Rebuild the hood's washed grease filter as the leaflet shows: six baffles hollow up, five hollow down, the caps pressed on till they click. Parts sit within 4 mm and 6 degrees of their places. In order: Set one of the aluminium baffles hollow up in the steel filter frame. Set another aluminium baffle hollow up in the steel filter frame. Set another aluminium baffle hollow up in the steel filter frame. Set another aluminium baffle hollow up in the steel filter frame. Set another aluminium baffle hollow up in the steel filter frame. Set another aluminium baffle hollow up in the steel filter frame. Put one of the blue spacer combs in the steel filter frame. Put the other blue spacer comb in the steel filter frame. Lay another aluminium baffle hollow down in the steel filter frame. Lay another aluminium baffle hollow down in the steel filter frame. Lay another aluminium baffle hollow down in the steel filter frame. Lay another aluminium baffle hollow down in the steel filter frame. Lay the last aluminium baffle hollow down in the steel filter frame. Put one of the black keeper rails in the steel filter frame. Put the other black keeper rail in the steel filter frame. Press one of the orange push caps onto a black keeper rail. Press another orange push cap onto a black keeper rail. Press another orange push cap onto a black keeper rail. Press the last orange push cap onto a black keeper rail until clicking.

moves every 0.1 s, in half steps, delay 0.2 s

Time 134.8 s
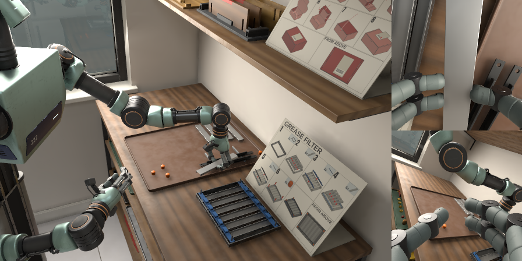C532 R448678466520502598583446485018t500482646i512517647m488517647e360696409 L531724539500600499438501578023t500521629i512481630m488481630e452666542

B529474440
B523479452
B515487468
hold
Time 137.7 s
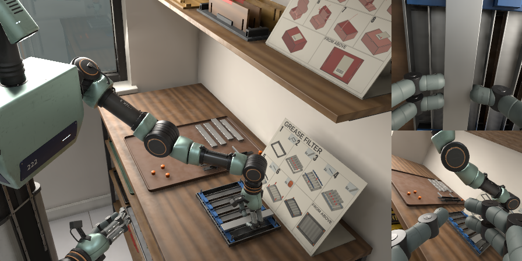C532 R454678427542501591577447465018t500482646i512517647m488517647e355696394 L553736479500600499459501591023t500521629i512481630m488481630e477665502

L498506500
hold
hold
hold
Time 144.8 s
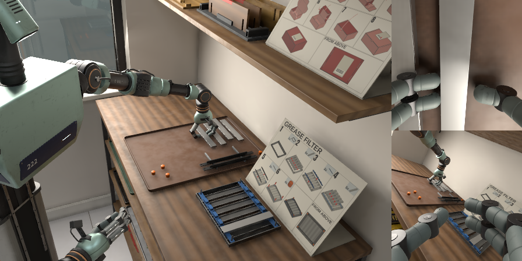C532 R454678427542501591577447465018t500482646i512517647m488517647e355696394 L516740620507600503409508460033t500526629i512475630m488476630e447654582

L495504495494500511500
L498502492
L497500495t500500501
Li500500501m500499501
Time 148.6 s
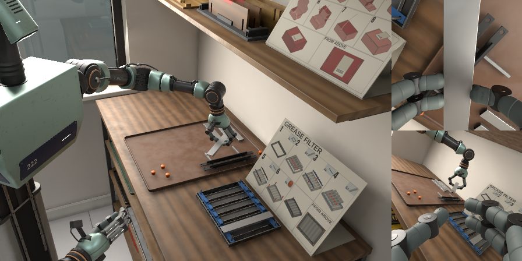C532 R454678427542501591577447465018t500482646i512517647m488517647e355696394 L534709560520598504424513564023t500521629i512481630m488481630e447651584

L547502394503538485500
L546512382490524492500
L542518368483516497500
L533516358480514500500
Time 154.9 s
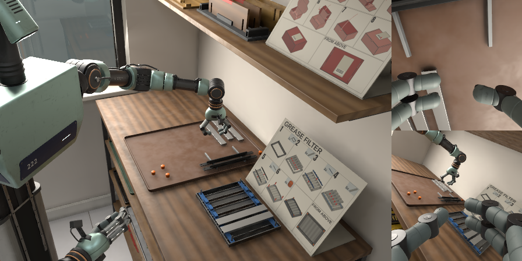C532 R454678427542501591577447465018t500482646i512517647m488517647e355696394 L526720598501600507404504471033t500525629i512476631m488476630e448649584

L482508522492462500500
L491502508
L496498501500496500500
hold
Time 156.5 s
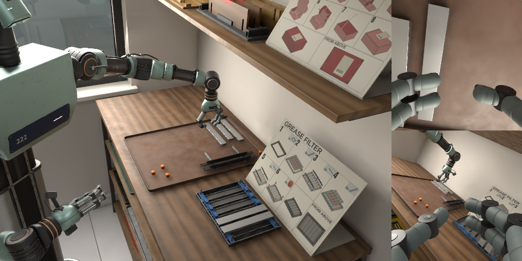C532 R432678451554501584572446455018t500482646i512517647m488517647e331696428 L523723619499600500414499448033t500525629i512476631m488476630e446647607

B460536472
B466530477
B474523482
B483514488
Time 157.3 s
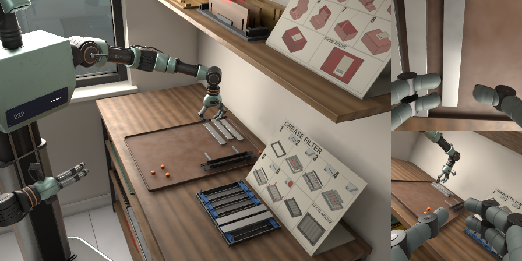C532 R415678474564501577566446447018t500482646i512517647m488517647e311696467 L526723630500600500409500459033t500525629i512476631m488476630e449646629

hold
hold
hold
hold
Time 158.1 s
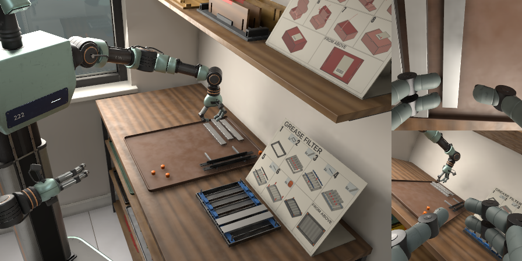C532 R416678474563501577566447447018t500482646i512517647m488517647e312696467 L526723630499600500409500459033t500525629i512476631m488476630e449647629

L511498481
L506496486501502497500
hold
L496496500500500500500
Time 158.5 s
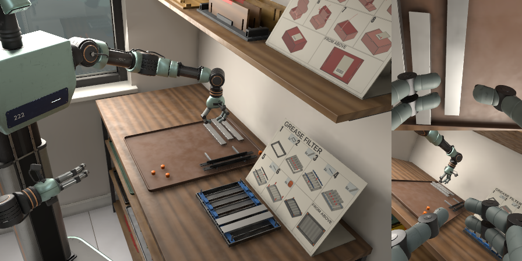C532 R416678474563501577566447447018t500482646i512517647m488517647e312696467 L529724626499600500409499459033t500525629i512476631m488476630e451650625

hold
hold
L497520499
L497544499
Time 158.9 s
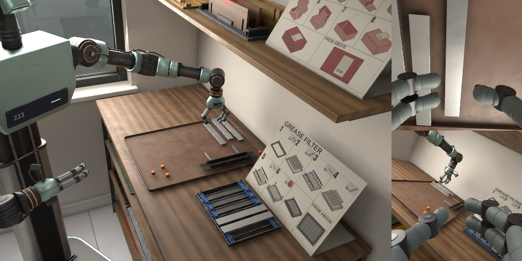C532 R416678474563501577566447447018t500482646i512517647m488517647e311696467 L529723626500600500409500460033t500525629i512476631m488476630e451650625

L497560499
L497560499
L497548499
L497530499501500497500
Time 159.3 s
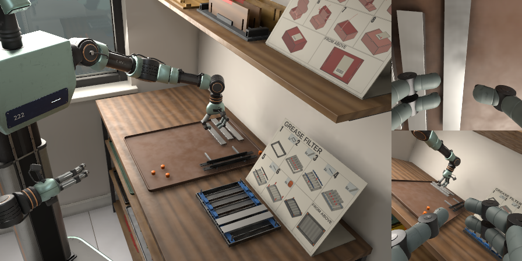C532 R416678474563501577566447447018t500482646i512517647m488517647e311696467 L529733626499600500409499459033t500525629i512476631m488476630e452655621

L492512497
L484504495
L484504495
L487508496
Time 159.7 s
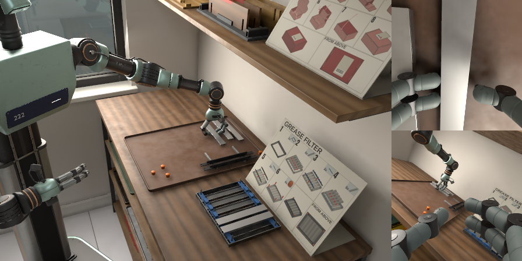C532 R416678474563501577566447447018t500482646i512517647m488517647e311696467 L528739625500600500409500459033t500525629i512476631m488476630e452659617

hold
hold
hold
hold
Lt500495500i500505500m500505500
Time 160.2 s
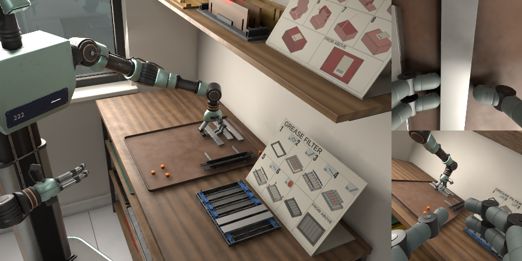C532 R416678474563501577566447447018t500482646i512517647m488517647e312696467 L527740625501600500409501459032t500525629i512476630m488476630e450659619

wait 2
Lt500502500i500500501m500499500
Lt500500499i500501499m500501499
Lt500497498i500504498m500504498
Lt500494497i500505498m500506498
Lm500505499
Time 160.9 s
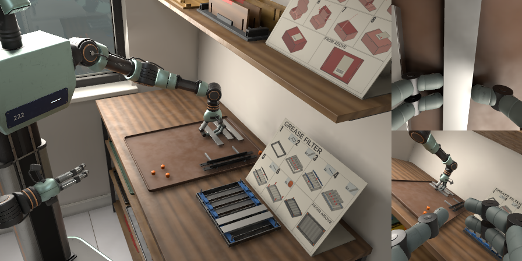C532 R416678474563501577566447447018t500482646i512517647m488517647e312696467 L527741625500600500409500459027t500523629i512479630m488479630e450660619

Lt500494498i500505499m500505499
hold
hold
Lt500493498i500506498m500505498
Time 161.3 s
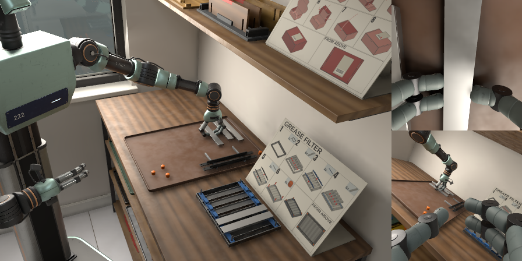C532 R416678474563501577566447447018t500482646i512517647m488517647e312696467 L527741625500600500409500459024t500521628i512481630m488481630e450660619

hold
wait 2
L497496499
L497480499
L497456499
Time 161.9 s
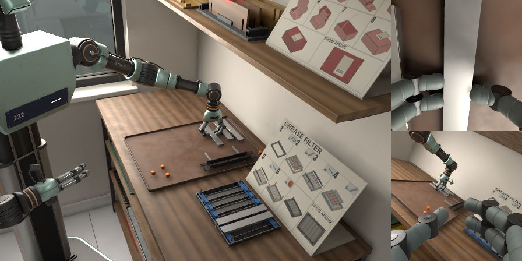C532 R416678474563501577566447447018t500482646i512517647m488517647e312696467 L526741625500600500409500459023t500521629i512481630m488481630e450660619

L497432495500504500500
L499416485500512500500
L505416457501530497500
L513432419502556495500
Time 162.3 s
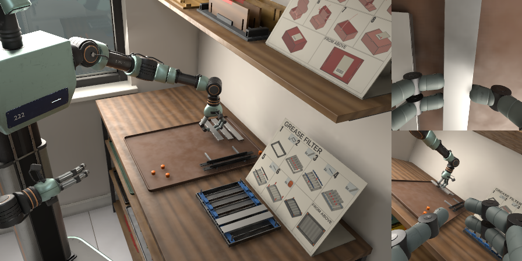C532 R416678474563501577566447447018t500482646i512517647m488517647e312696467 L527731624500600500408501461023t500521629i512481630m488481630e449655624

L519450386499572494500
L524458365496574491500
L524460356493570490500
L519464359492564488500
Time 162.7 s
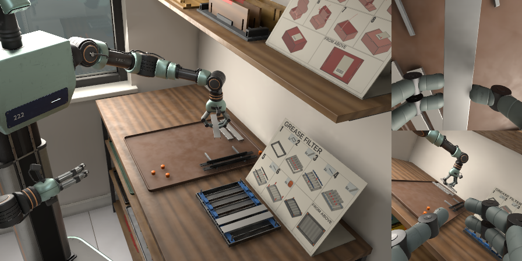C532 R416678474563501577566447447018t500482646i512517647m488517647e312696467 L530718605504600499400504502023t500521629i512481630m488481630e450652625

L513464361492560488500
L507464362492558488500
L500464366495558489500
L492464363496560488500
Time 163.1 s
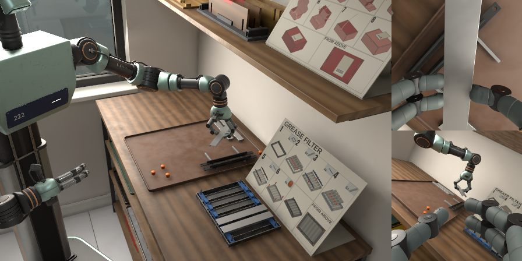C532 R416678474563501577566447447018t500482646i512517647m488517647e312696467 L535710572511599490415514550023t500521629i512481630m488481630e455664608

L487468381497552490500
L486476409499540494500
L490484445500526496500
L495490476
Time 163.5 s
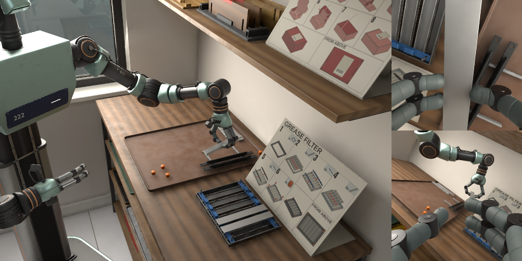C532 R416678473563501577566447447018t500482646i512517647m488517647e311696467 L534705549512598484438520576023t500521629i512481630m488481630e458669594

hold
hold
hold
B503500495
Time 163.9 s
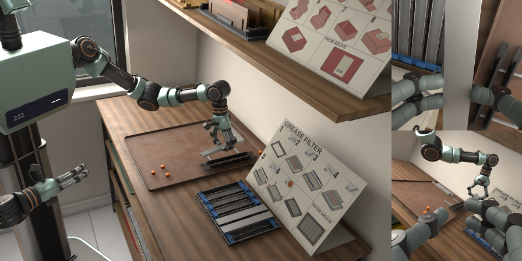C532 R416678474563501577566447447018t500482646i512517647m488517647e311696467 L533703544512598483445521581023t500521629i512481630m488481630e458670588

B513499481
B526497463
B535496451
B537496447
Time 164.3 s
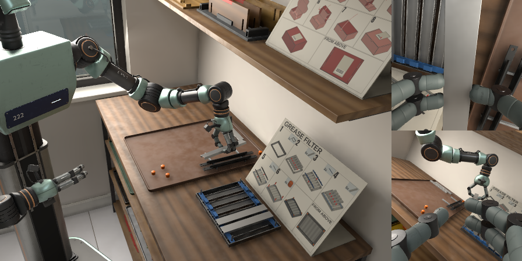C532 R415678470566502575564446445018t500482646i512517647m488517647e312696467 L535703536512598482447522582023t500521629i512481630m488481630e461670584

B531497455
B519498471
hold
hold
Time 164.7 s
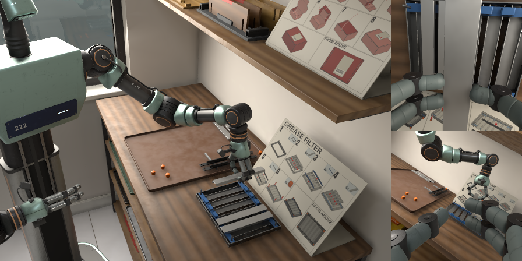C532 R418679449576501565556447436018t500482646i512517647m488517647e313696463 L545704498508598482459520589023t500521629i512481630m488481630e477670558

hold
hold
hold
hold
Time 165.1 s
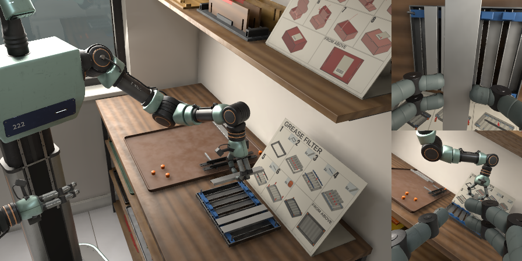C532 R415678452576501565555446436018t500482646i512517647m488517647e312696463 L543702500509598481460521589023t500521629i512481630m488481630e479670556

hold
hold
hold
hold
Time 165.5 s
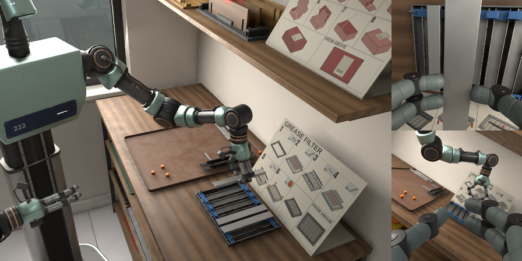C532 R417678450576501565555447436018t500482646i512517647m488517647e313696462 L544703498508598481460521589023t500521629i512481630m488481630e479670555

L500526497
L501556492
L500592493
L498606494
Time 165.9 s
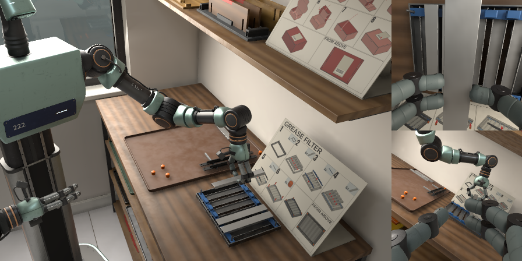C532 R416678450576501565555447436018t500482646i512517647m488517647e312696462 L544709497508598481460521589023t500521629i512481630m488481630e477672554

L496600498500500500500
L497576500
L497550500500500500500
L499530498
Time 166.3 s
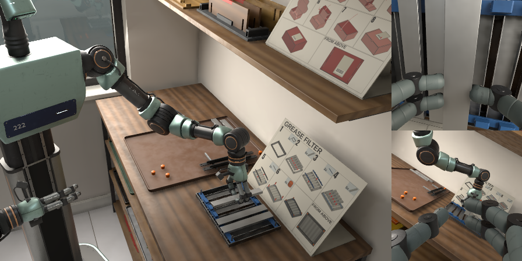C532 R416678450576501564555447436018t500482646i512517647m488517647e312696463 L545728497508598481460520589023t500521629i512481630m488481630e474676552

L500514500
L498502501
hold
hold
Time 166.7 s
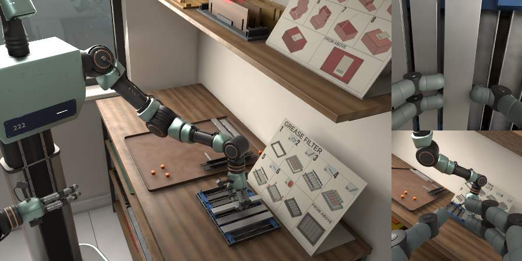C532 R416678450576501564555447436018t500482646i512517647m488517647e312696463 L545734496508598481460520589023t500521629i512481630m488481630e473677550

hold
L497498500498502501500
L497502500
L498504501
L498508501
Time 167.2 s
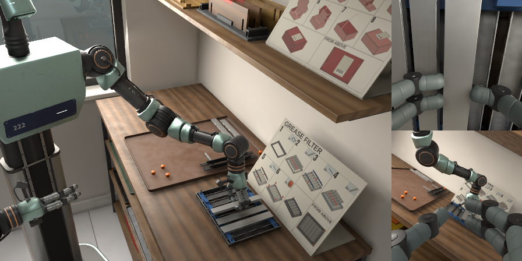C532 R416678450576501565555447436018t500482646i512517647m488517647e312696463 L544734496507598481460521589023t500521629i512481630m488481630e473677550

L498508501
hold
L497500500
hold
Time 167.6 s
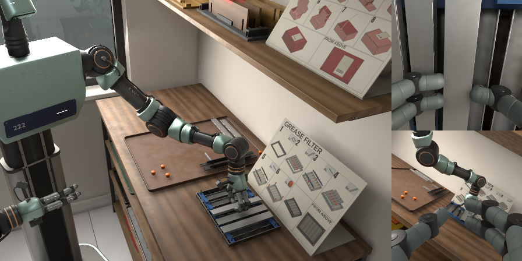C532 R416678450576501565555447436018t500482646i512517647m488517647e312696463 L545736496507598480461521589023t500521629i512481630m488481630e473677550

hold
Lt500495498i500504499m500504499
Lt500498500i500501500m500502500
Lt500501500i500499500m500499500
Lt500502500i500498500m500498500
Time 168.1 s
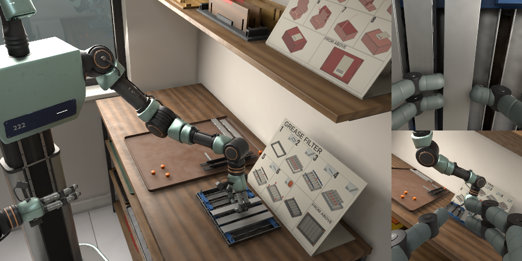C532 R416678450576501565555447436018t500482646i512517647m488517647e312696463 L545736496507598480460521589023t500521629i512481630m488481630e472677550

Lt500503499i500497499m500497499
Lt500503500m500497500
Lt500502500i500498500
Li500498500
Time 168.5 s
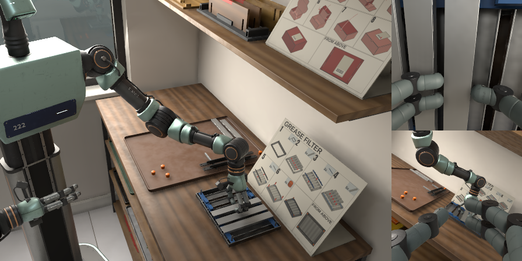C532 R416678450576501565555447436018t500482646i512517647m488517647e312696463 L545736496507598480460521589028t500523629i512478631m488478630e472677550

Lm500499500
hold
L498496501
hold
L498492501
L498480501
L498464504500498500500
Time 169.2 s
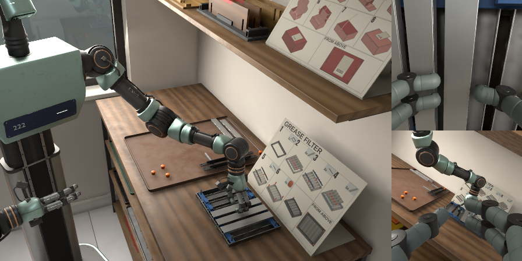C532 R416678450576501565555447436018t500482646i512517647m488517647e312696463 L545736496507598480461521589033t500525629i512476630m488476630e473677550

L502444519501490502500
L509432541502478503500
L517448582503454508500
L523474620507430512500
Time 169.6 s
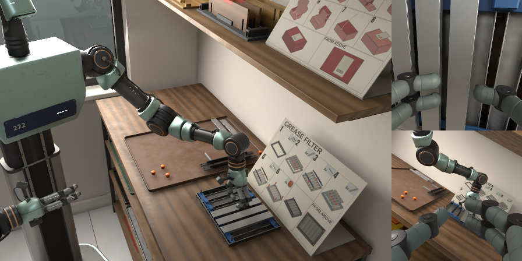C532 R416678450576501565555447436018t500482646i512517647m488517647e312696463 L545730498507598481458520588033t500525629i512476630m488476630e474676552

L524492645509416516500
L520496650509414516500
L513496650511412514500
L506496644511410514500
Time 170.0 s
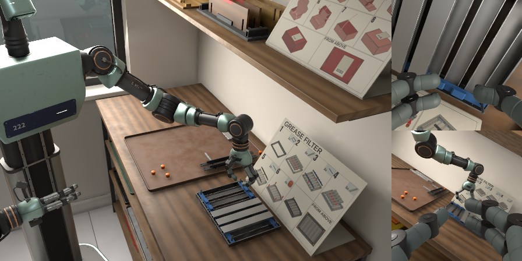C532 R416678450576501565555447436018t500482646i512517647m488517647e312696463 L549723520507599489422512562033t500525629i512476630m488476630e477670567

L499496641514406515500
L494494628512410513500
L492494599510426510500
L493494568506446508500
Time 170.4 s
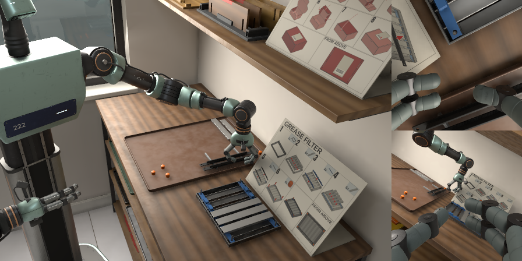C532 R416678450576501565555447436018t500482646i512517647m488517647e312696462 L552723551500600499400500501033t500525629i512476630m488476630e478660583

L494496532502472503500
L496496511
hold
hold
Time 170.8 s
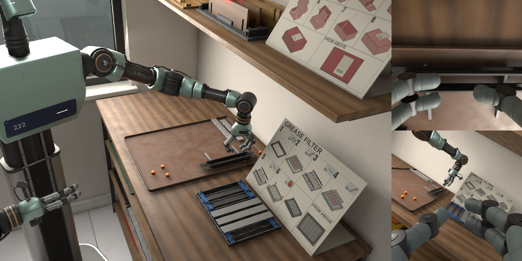C532 R416678450576501565555447436018t500482646i512517647m488517647e312696462 L551722567493600502408495461033t500525629i512476630m488476630e478655588

hold
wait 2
L496498498
hold
hold
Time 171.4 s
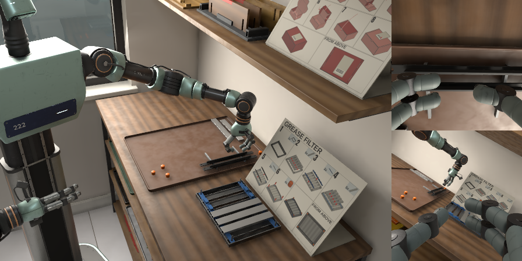C532 R416678450576501565555447436018t500482646i512517647m488517647e312696462 L550722567494600503408495461033t500525629i512476630m488476630e478655589

hold
B497501500
B489504500
B477509499
L495496506500500500500 B465513499
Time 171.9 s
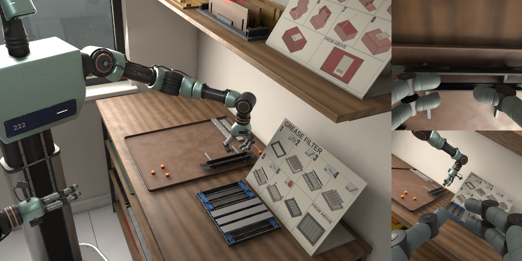C532 R416678451576501565555447436018t500482646i512517647m488517647e312696463 L550722567494600503408495461033t500525629i512476630m488476630e478655589

B455517499
B446520499
B441522499
B438523499
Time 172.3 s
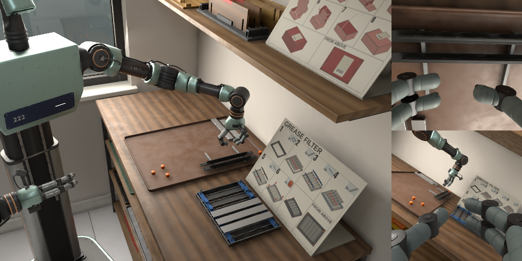C532 R409678466576501564555447436018t500482646i512517647m488517647e306696476 L544722582493600503408495462033t500525629i512476630m488476630e473655602

B439523499
B442522499
B447520499
B454517499
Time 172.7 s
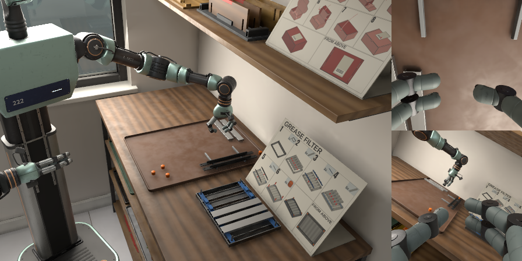C532 R398678492577501564555446436018t500482646i512517647m488517647e296696501 L533722607493600503408495462033t500525629i512476630m488476630e462655626

L498496497 B464513499
B476509500
B488504500
hold
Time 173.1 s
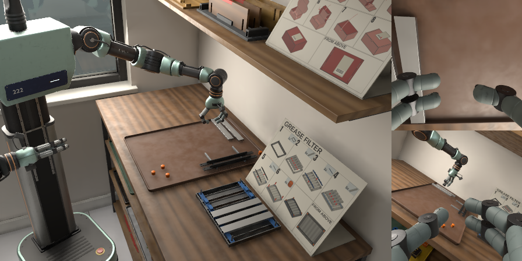C532 R390678510577501564554446436018t500482646i512517647m488517647e288696520 L525722625494600502408495462033t500525629i512476630m488476630e455655645

L502500493
hold
hold
hold
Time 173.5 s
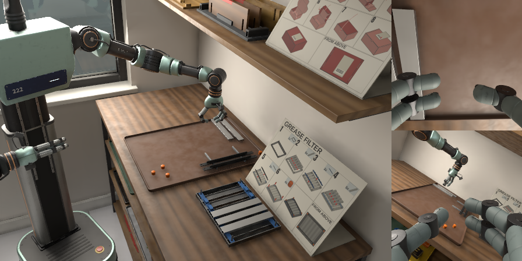C532 R390678510577501564555447435018t500482646i512517647m488517647e286696523 L525722625493600503408495462033t500525629i512476630m488476630e453655647

hold
hold
hold
hold
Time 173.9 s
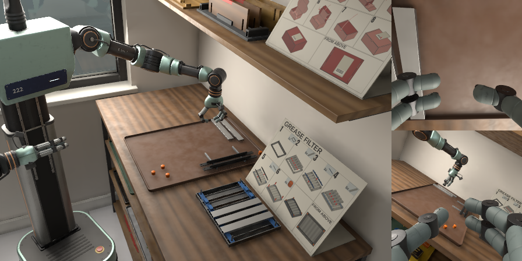C532 R390678511577501564555447435018t500482646i512517647m488517647e286696523 L525722626493600503408495462033t500525629i512476630m488476630e453655647

Lt500503504i500497504m500496504
Lt500511511i500484513m500484513
Lt500533517i500467517m500466517
Lt500543512i500458511m500458511
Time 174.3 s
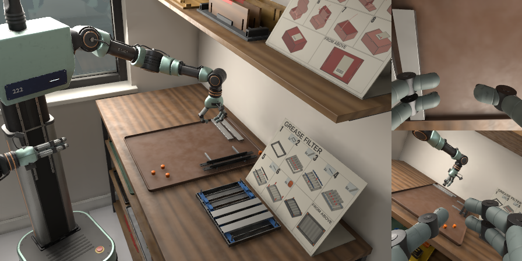C532 R390678510577501564555447435018t500482646i512517647m488517647e286696523 L525722625493600503408495462037t500527632i512473633m488473633e453655647

Lt500531505i500472504m500472504
Lt500519499m500487500
Lt500508498i500493499m500494499
Lm500496499
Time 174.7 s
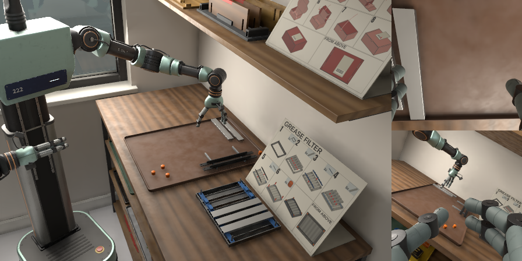C532 R390678510577501564555447435018t500482646i512517647m488517647e286696523 L525722625493600503408495462121t500569647i512431648m488431648e453655647

hold
L494518505
L489546511500498500500
L489554511
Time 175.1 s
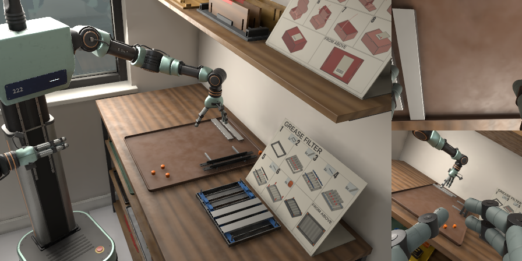C532 R390678510577501564555447435018t500482646i512517647m488517647e286696523 L525724626493600503408495462126t500575645i512426647m488427647e453656647

L492542506
L494528502
L494514499
L488504497i500501500
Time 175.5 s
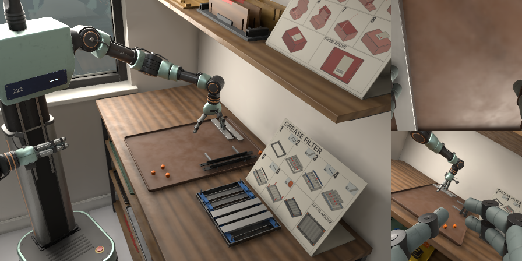C532 R390678510577501564555447435018t500482646i512517647m488517647e286696523 L524733627493600503408495461126t500576645i512426647m488427647e452659646

L480504493
L476502491i500503501
L473500491i500504502
L471500489i500505502
